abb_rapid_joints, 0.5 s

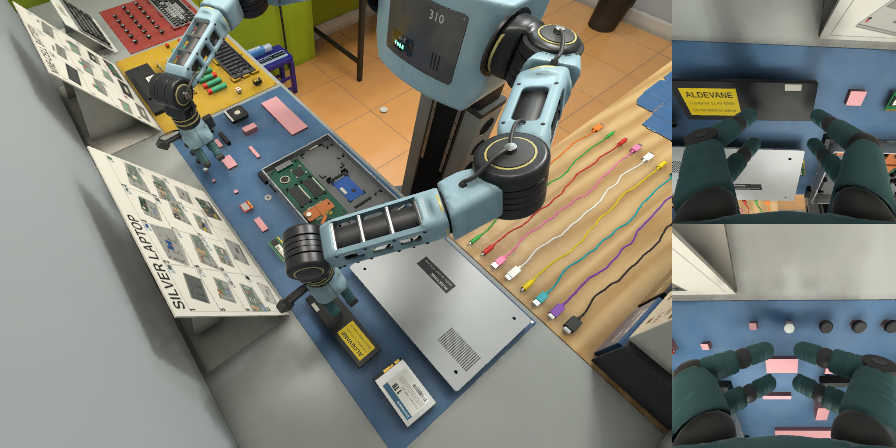R joints 86 39 -104 66 -84 77 -62, 561 -276 42, -7 1 -100, -3 -100 -1, 16, tips 19 -16 109, 19 16 109, -19 16 109, -19 -16 109. L joints 91 32 -110 64 -75 81 -60, 548 232 62, -17 0 -98, 0 -100 0, 54, tips 18 35 131, 19 -35 131, -19 -35 131, -19 35 131. Torso joints 687. Base. Camera 703 467 750, -33 -44 -84, -78 62 -2
T_ROB_R: MoveAbsJ [86.0,38.5,-104.3,65.8,-83.7,76.8,-62.0], vmax, fine, tool0;
T_ROB_R: g_MoveTo 16.2;
T_ROB_R: Set_thumb [18.6,-16.2,109.4];
T_ROB_R: Set_index [18.6,16.3,109.4];
T_ROB_R: Set_middle [-18.6,15.9,108.7];
T_ROB_R: Set_ring [-18.6,-15.5,108.9];
T_ROB_L: MoveAbsJ [91.0,31.7,-110.1,64.0,-75.4,81.3,-60.3], vmax, fine, tool0;
T_ROB_L: g_MoveTo 54.4;
T_ROB_L: Set_thumb [18.3,35.1,131.1];
T_ROB_L: Set_index [18.6,-35.4,131.2];
T_ROB_L: Set_middle [-18.6,-34.9,131.3];
T_ROB_L: Set_ring [-18.6,35.2,131.2];
Set_torso [686.6];
Set_base [0.0,0.0,0.0];

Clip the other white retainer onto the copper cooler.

T_ROB_R: MoveAbsJ [85.6,38.2,-104.4,64.4,-84.0,76.4,-63.0], vmax, fine, tool0;
T_ROB_R: g_MoveTo 16.3;
T_ROB_R: Set_index [18.6,16.3,109.3];
T_ROB_R: Set_middle [-18.6,16.1,108.8];
T_ROB_R: Set_ring [-18.6,-16.2,108.8];
T_ROB_L: Set_thumb [18.3,35.4,131.2];
T_ROB_L: Set_index [18.6,-35.8,131.2];
T_ROB_L: Set_middle [-18.6,-35.3,131.3];
Set_base [-0.1,-0.3,0.0];
